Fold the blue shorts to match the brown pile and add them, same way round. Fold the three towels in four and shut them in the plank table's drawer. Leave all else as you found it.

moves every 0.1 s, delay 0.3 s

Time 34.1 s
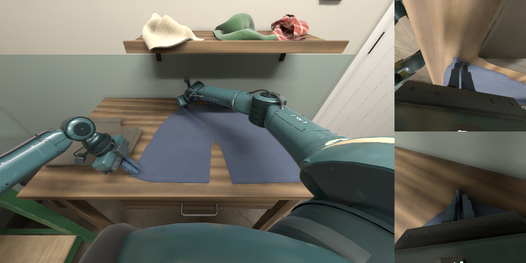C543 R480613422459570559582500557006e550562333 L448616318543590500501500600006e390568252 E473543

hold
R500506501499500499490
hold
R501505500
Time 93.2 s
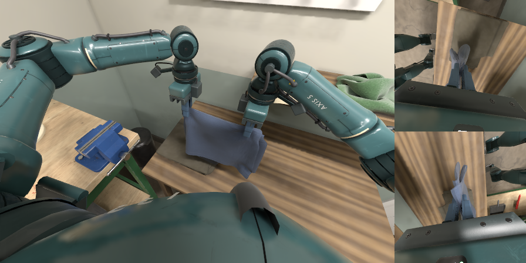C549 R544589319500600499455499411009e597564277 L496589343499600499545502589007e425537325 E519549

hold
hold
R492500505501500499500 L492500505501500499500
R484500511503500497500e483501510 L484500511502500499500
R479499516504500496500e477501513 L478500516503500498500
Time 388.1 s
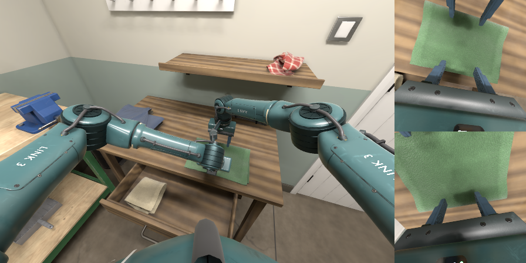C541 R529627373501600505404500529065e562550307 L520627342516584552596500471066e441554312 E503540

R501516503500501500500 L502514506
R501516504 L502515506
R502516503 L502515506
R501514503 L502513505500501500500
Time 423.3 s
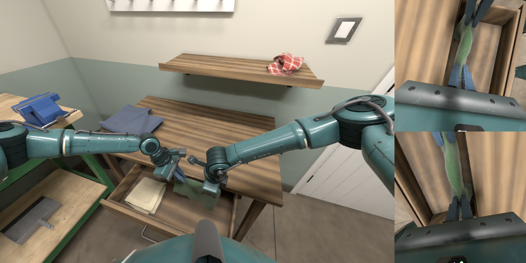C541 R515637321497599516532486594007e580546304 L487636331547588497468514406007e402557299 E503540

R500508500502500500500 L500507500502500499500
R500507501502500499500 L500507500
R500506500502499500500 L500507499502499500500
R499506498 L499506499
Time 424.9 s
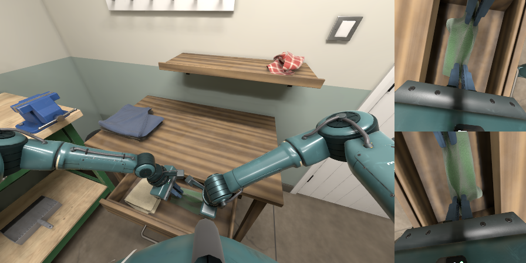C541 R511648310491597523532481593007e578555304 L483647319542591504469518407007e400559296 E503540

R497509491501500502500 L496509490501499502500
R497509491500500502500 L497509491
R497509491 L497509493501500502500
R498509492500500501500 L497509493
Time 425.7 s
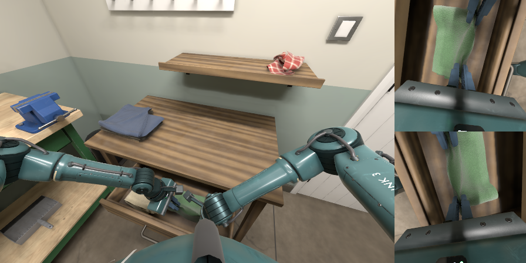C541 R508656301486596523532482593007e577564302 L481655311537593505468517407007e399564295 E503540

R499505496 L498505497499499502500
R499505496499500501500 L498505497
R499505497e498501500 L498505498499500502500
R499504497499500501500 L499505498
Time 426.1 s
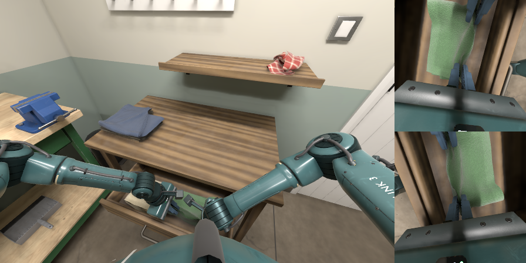C541 R507659300484596522532484593007e577566301 L480658309535594504468516406007e400565295 E503540

R499503498 L499504499
R500504498498500501500 L499504498499500501500
R500503499 L499503499499500502500
R500502499 L499502499
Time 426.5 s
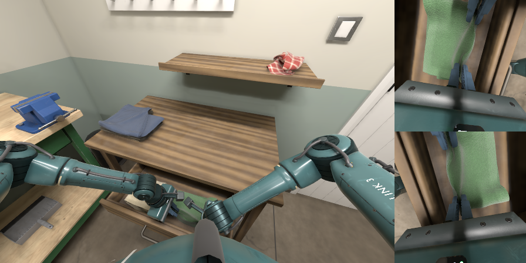C541 R506661298482596521532486594007e577568301 L480660308533594502468514406007e401566295 E503540

R500501499 L499502500
hold
hold
L500500500
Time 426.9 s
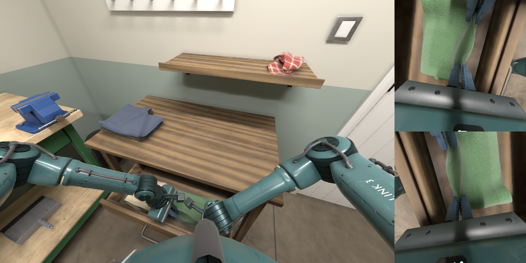C541 R506662298481596519532487594007e577568301 L479661307532595501468512406007e401567295 E503540

hold
R500500498 L499500499
R500500497499500501506 L499500498499500501507
R499500496 L499500498
R499500497499500501512 L499500498500500501508
R499499498 L499500497
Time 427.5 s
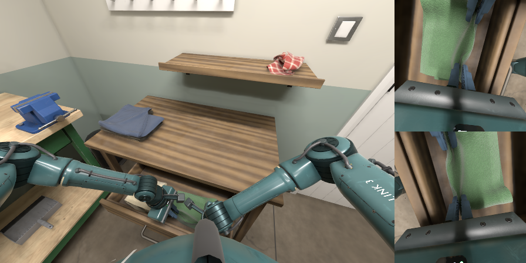C541 R506662298481596519532487594007e577568301 L479661307532595501468512406007e401567295 E503540

R499499498500500500506 L499499497500500500505
R499499498 L500499498e500497501
R499499498500500500503 L500499498500500500504e500498501
R499499498 L500499498e500498501
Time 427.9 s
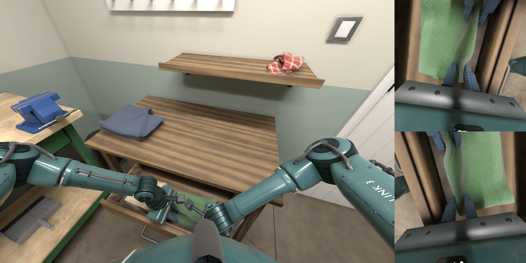C541 R506662296480596518533489594024e577569301 L479661306531595501468511406025e401567295 E503540

R499499498500500500504 L499498499
R499498498
R498496496 L499497498500500500504
R498493495 L499495497
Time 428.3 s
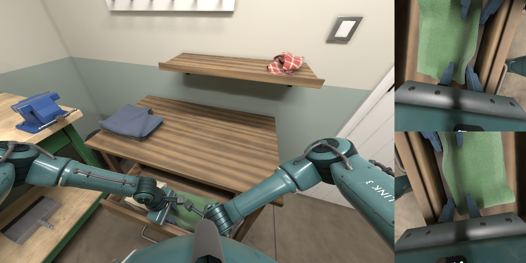C541 R506662296481596519533488594031e577569300 L478661305531595501468511406030e401566295 E503540

R498491494 L499492497
R498489493 L499490497
R497486493499500500503 L499487496
R497484493 L499485497
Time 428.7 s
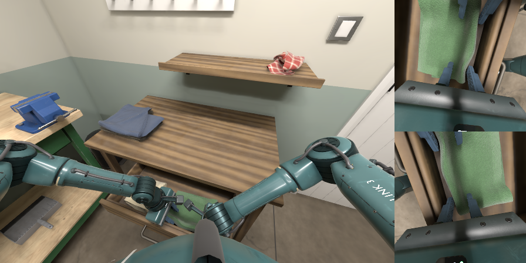C541 R506660296481596519533488594031e578568301 L478659304531595501468511406033e400565295 E503540

R497483494498500501504 L499484498499500500503
R498481495e502484504 L500483499
R498478495497500501500e502482504 L501480500499500501500
R501476501497500501500 L501477502498500501500
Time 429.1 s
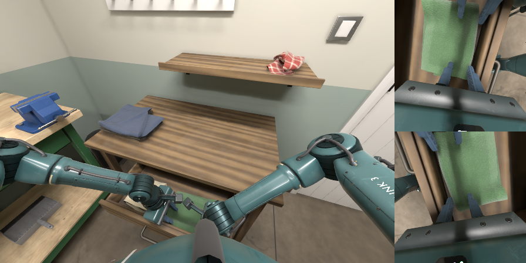C541 R506654295481596519533488594035e579565301 L478653303531595500468511406036e398561294 E503540

R502473505497500501504 L501473505497500501504
R504469509497500501500 L503469508496500501500
R503468511497500501500 L504468510496500501500
R503479508 L503479507
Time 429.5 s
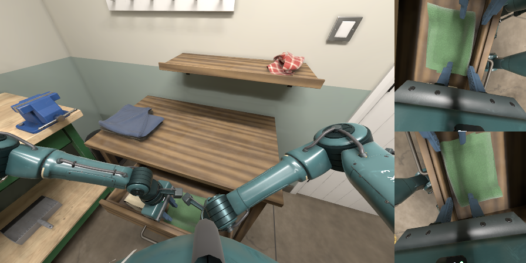C541 R506646294479597515533492594040e581557303 L478645304530595498468509406040e397556295 E503540

R501492503499500500500
hold
hold
L500500500
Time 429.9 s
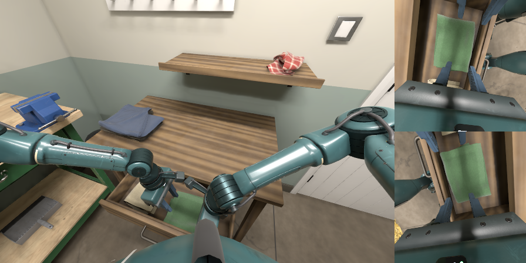C541 R507635297478597512533496594040e584549302 L479634307529596495468505406040e397551296 E503540

hold
R500499500e498495501 L500498500
R500494500e498490501 L500493500e501491501
R500486500e499485500 L500486500e501484501
R500480499e500480500 L500480500e501478501
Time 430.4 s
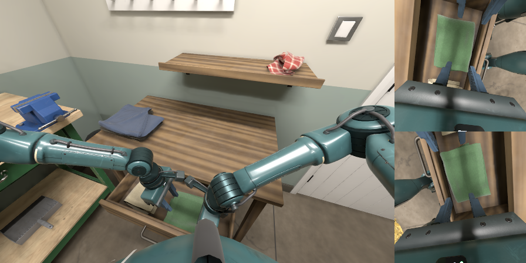C541 R507635298478597512533496594040e584549303 L479634307529595494468504406040e397551296 E503540

R500475500e501476500 L500475500e500477500
R500476500e501478500 L500476500e499480499
R500479500e501480500 L500479500e499481499
R500479500e500479500 L500479500e501479500
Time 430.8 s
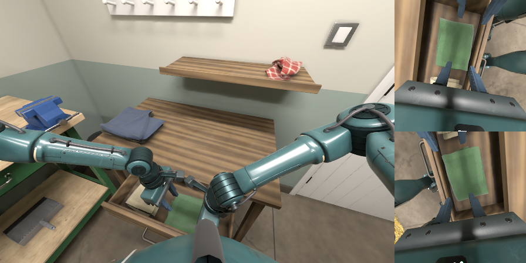C541 R506634297478597512533496594040e584548303 L479633307529595494468504406040e397550296 E503540

R500477500e500477500 L500477500e500477500
R500478500e500478500 L500478500e500478500
R500479500e500479500 L500479500e500479500
R500479500e500479500 L500480500e501478501
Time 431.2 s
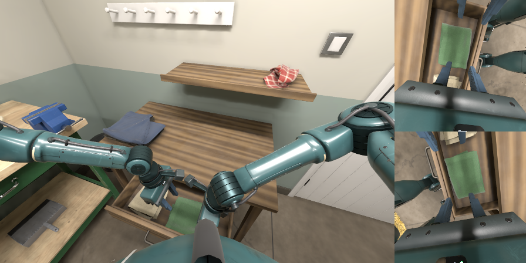C541 R506634297478597512533496594040e584547303 L479633307529595495468505406040e396550296 E503540

R500480500e500480500 L500481500e500479500
R500480500e500480500 L500480500e501480500
R500483500e499481500 L500482500e502480501
R500489500e499486500 L500488500e502485501
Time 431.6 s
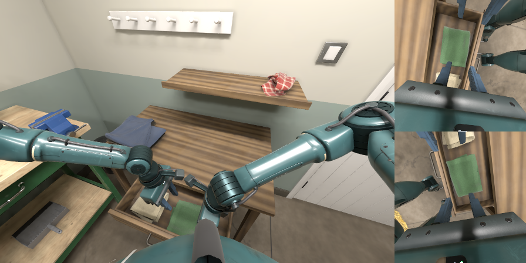C541 R506633297478597512533496594040e584547303 L479633307529595494468504406040e397549296 E503540

R500495500
hold
R500500500
hold
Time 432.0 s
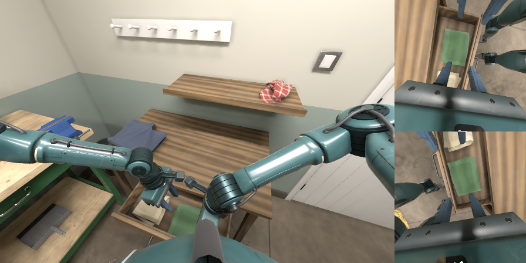C541 R506636298478597512533496594040e584549303 L479635307529595495468505406040e397551296 E503540

hold
R504495503500498499500 L499498503499500499500
R508491506499495498500 L499497506499500498500
R510489508499493497500 L499497508499500497500
R511488509499493497500 L499497508498500496500
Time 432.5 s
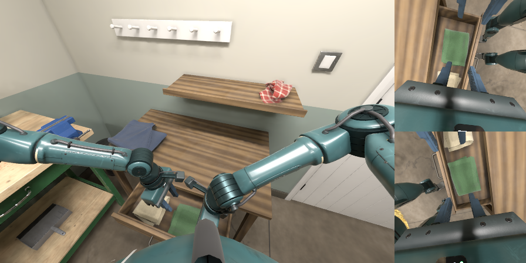C541 R507636298478597512532496595040e584548303 L479635307529595494467504406040e397551296 E503540

R512487510499493497500 L499496508498500496500
R512486511499493497500 L499496509498500496500
R513485512499492497500 L499496509498500495500
R514484513499491496500 L499496509497500495500
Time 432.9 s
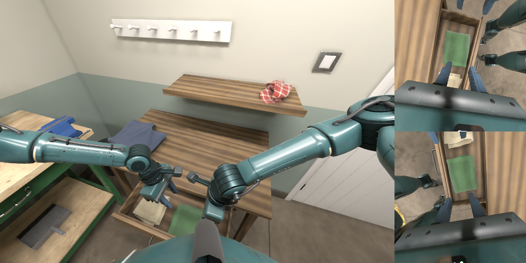C541 R511631301481598509523496597040e587541301 L479634310534594492468504405040e395551294 E503540

R515483515499491496500 L499496510497501495500
R516483516499491496500 L500495511497501495500
R517482517499490496500 L500495512497500495500
R517481518499490495500 L500495512498500495500
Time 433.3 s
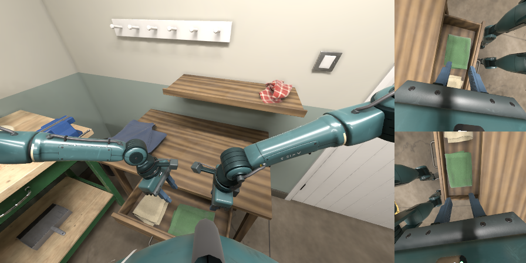C541 R516624306485599505511496599040e591535299 L478632314540591489468502405040e393552293 E503540

R518480519499490495500 L500495512498500495500
R518479520499489495500 L502494512497500494500
R519479521499489496500 L503494512497500494500
R519478522499489495500 L503494513497500494500
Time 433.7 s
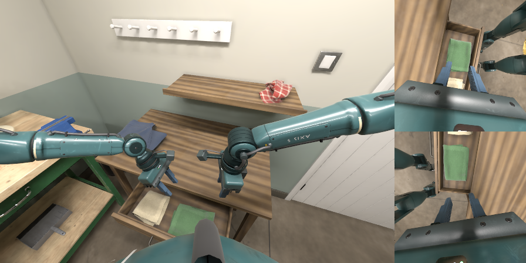C541 R523616313490600502497498600040e595530297 L478630319547587485467501406040e393554292 E503540

R521476524501487494500 L503494514497500493500e504504503
R521474526502486494500 L504494514497500493500
R522471528503485494500 L505493515498500493500
R523469530504484493500e500483494 L506492515498500493500
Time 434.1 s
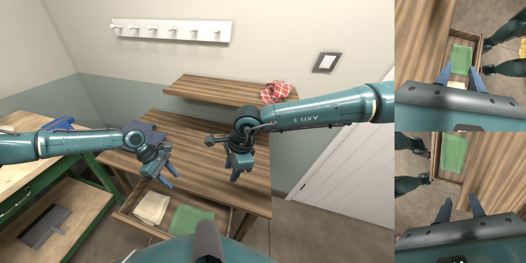C541 R532607322497600500480500598040e597526294 L479627324554582481467500406040e394556293 E503540

R523467532505484493500 L505492515497500492500
R523467532504484493500 L505493515497500492500
R523468533504484493500 L506493516498500493500
R523471534504485493500 L506493516498500493500
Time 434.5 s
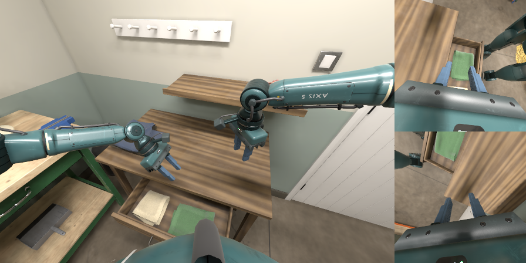C541 R542592336506600506456497590040e598519292 L481623331564574478467500406040e396558294 E503540

R523474535504485493500 L506493515497500492500
R522478534504484493497 L505494514497499492500
R521484533504484493500 L506494514498499493500
R520490532504485493500 L506494513498500493500
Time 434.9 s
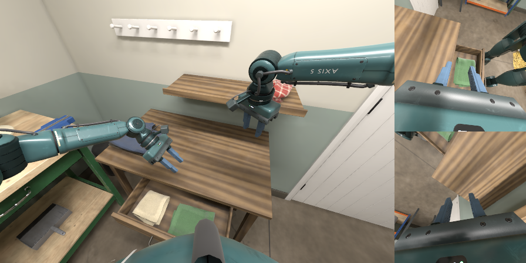C541 R551581348513598513439497579040e597516291 L484621337570567475467500406040e400562296 E503540

R519496531504487495500 L506495512498500494500e512504507
R518499531504488497500 L505495512498500494500e512503507
R517500530505489498500 L506495511498500495500
R516500529505489498500 L506496510498500495500
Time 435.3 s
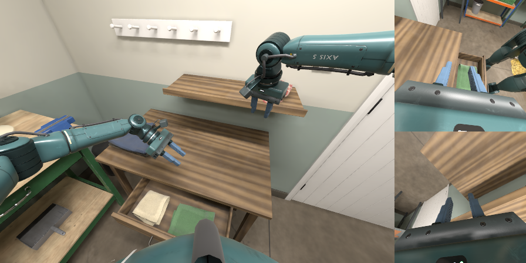C541 R561575364518596523422500562037e596517292 L486618344578557473467500406040e405565298 E503540

R516500529504490498500 L506497510498500495500
R515501528504490498500 L506497509498500495500
R514502527504490498500 L507496509499500495500e512509502
R514501526504491498500 L507496508499500496500e512510502
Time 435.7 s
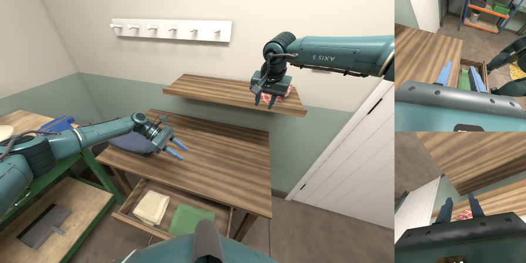C541 R567575375517593531414499550037e595520294 L488616347581551472467500406040e410567301 E503540

R513502525504491499500 L506497507498500496500e513509502
R512503524504491499497 L506497507498500496500e513507502
R511504523504492498500 L507498507499500496500e513507502
R510503522504493498500 L506498506499500496500e512506502
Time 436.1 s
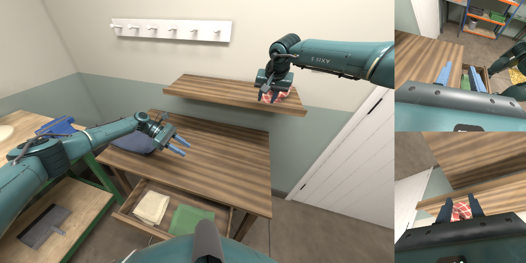C541 R573575386515591538407499538037e593524296 L491615351584545470467500406040e415571302 E503540

R509503520503493499500 L505498505499500496500e512505502
R509504519503493499500 L505498505499500497500e512505502
R509505518503493499500 L505499504499500497500e511504502
R507504515502494499500 L505499504499500497500
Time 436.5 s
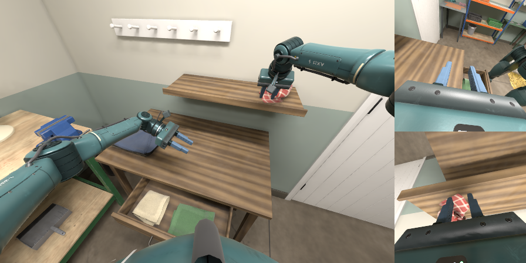C541 R579577397511589545403499525034e589529299 L494614354587538469467500406040e421573303 E503540

R504502509502497499500
R501501503
hold
hold
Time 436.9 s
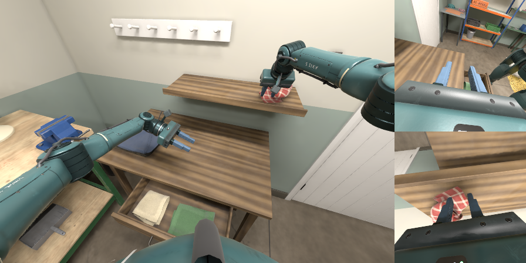C541 R582578403509587549402500518034e584533302 L495613355588535469467500406040e425575304 E503540

hold
hold
R501501501
R501503502501500500500
R501505503
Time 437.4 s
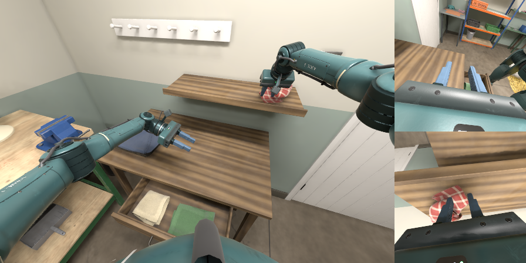C541 R582578403509587549402500518034e585533302 L495613355589535469467500406040e425574304 E503540

R502505503502501500500
R501505503
R502505503502500499500
R501505503502500499500
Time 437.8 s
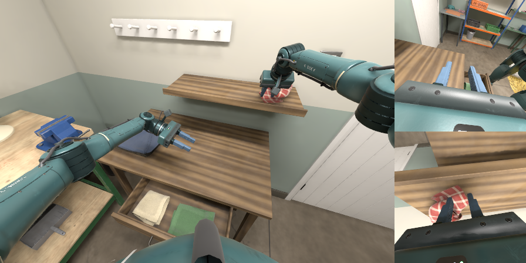C541 R582579404509586550402500518034e584534302 L495613355589535469467500406040e425574304 E503540

R502505503502501500500
R502504503
R502504503502500500500
R501505503502500499500
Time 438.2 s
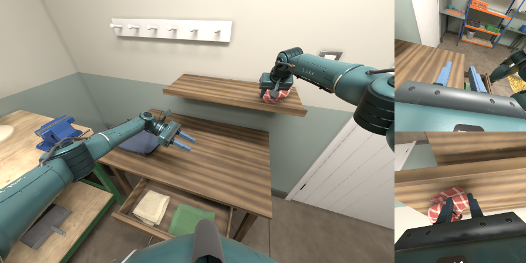C541 R583582405510584553402500519034e585535302 L495613355589535469467500406040e425574304 E503540

R502505503502501499500
R501505503
R501505503501501500500
R501505503502501500500
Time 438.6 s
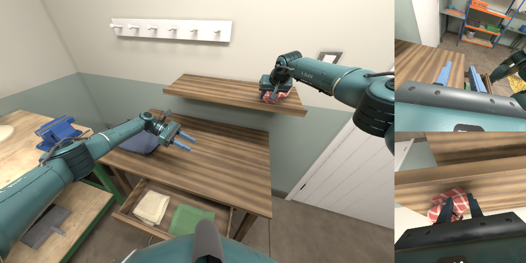C541 R584583407511583555402500519034e585536302 L495613356589535469467500406040e425574304 E503540

R502504503
R502503502502500500500
hold
hold
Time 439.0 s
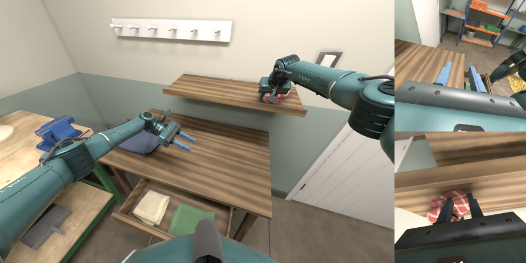C541 R584585408512582557402500521034e584538302 L495613355589535469467500406040e425574304 E503540

hold
R501504501499500500500
hold
hold
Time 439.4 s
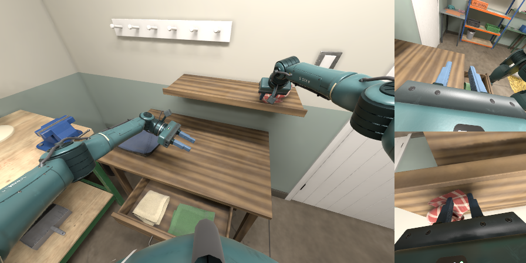C541 R584585408512581558402500521034e585538302 L495613356589535469467500406040e425575304 E503540

R500504500
hold
R500505500
R500505500500500500495
hold
R499505500499500501497
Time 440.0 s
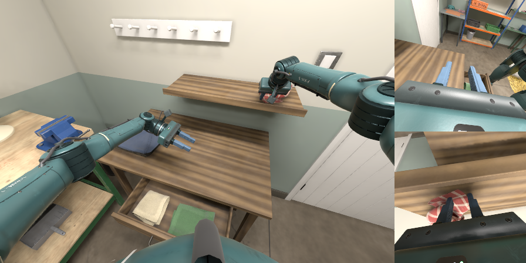C541 R585585409512581558402500521034e584538303 L495613356589535469467500406040e425575304 E503540

R499505500499500501490
hold
R499505500499500501509
hold
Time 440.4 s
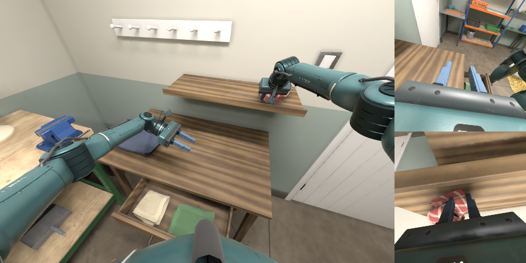C541 R585585409513581558402500521022e585538302 L495613356589535469467500406040e425575304 E503540

hold
R501504500499500500500
R501505500
R501505500499500500496
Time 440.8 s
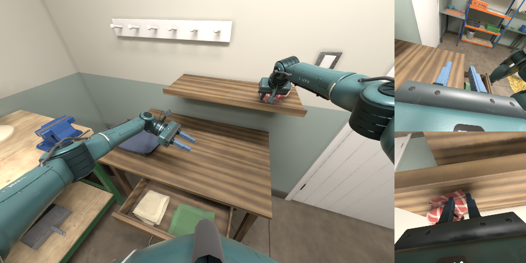C541 R584585409512581558402500521028e585538303 L496613356589535469467500406040e425575304 E503540

hold
R500505500499500500497
R500505500500500500490
R499505500
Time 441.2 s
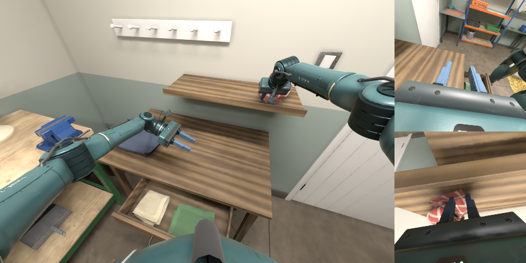C541 R585585409513581558402500521024e584538303 L495613356589535469467500406040e425575304 E503540

R499505500499499501510
hold
hold
hold
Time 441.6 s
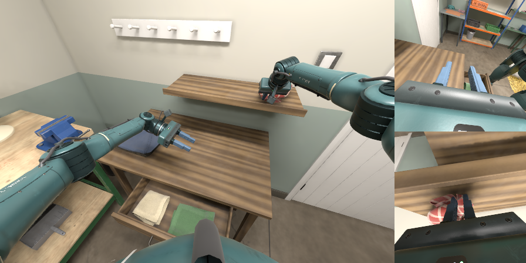C541 R585585409513580558402500521015e585538303 L495613356589535469467500406040e425575304 E503540

hold
R501505500499500500495
hold
R500505500499500500497
R499505500499500500490
